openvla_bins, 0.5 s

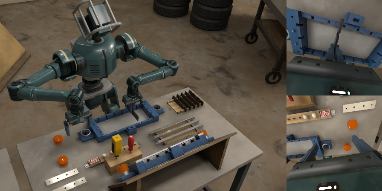R -328 170 1528, -6 79 62, -80 33 -50, 110. L -70 91 1825, -6 78 62, -85 28 -44, 4. Base. Camera 1296, 7 -79 -61

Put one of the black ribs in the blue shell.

128 128 128 128 128 128 255 46 151 90 128 128 128 0 128 128 128
